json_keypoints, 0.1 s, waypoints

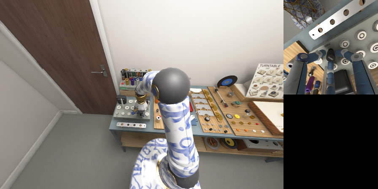R 416 181 957, 1 0 -100, 88 48 0, 30, tips 0 -23 146, 20 11 146, -20 11 147. Base. Head 3 48. Camera 19 156 1613, 67 4 -74, 5 -100 0
{"arm": {"points": [415.0, 181.6, 1077.4, 393.6, 169.3, 957.3, 437.7, 193.2, 957.5], "thumb": [0.0, -23.1, 146.5], "index": [19.9, 11.4, 146.4], "middle": [-20.0, 11.5, 146.6]}, "base": [0.0, 0.0, 0.000], "head": [0.055, 0.837]}

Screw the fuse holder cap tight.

{"arm": {"points": [416.0, 182.0, 1077.6, 398.2, 164.2, 957.6, 434.2, 199.2, 957.6], "thumb": [0.0, -22.8, 146.4], "index": [19.8, 10.9, 146.6], "middle": [-20.2, 11.6, 146.5]}, "base": [0.1, 0.2, 0.001], "head": [0.058, 0.838]}
